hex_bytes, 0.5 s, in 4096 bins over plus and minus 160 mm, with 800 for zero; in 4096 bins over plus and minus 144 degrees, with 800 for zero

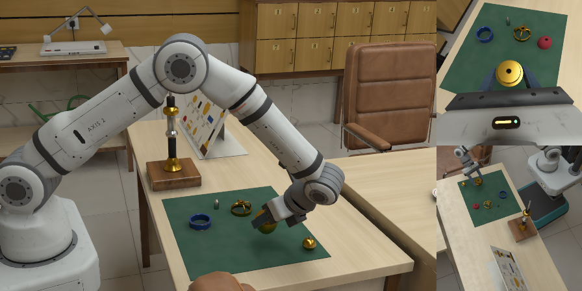R 123 581 972, -43 71 56, 80 1 60, 58. Camera 651, 0 37 93, 100 -1 0

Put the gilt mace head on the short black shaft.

EBB80C76580080080090A
